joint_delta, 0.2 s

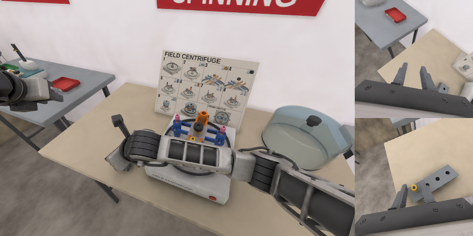R joints 48 2 -76 100 -154 66 32, 390 186 84, 40 59 -71, 83 -56 0, 34. L joints 111 82 -109 123 -125 65 61, 482 372 237, 69 14 -71, 21 -98 0, 34. Torso joints 393. Base. Head -1 44. Camera 122 -2 491, 72 -2 -69, -2 -100 0

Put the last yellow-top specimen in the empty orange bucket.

R500500500500500500500478 B500500500 E500500
